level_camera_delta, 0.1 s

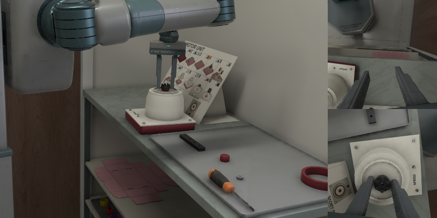R 28 399 1664, 0 100 0, -100 0 -9, 39. L -243 257 1803, 1 100 0, -60 1 80, 56. Base. Camera 554, 2 28 96, 100 -5 0

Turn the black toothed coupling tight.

R501500500500500500482 L500500500500500500500 B500500500
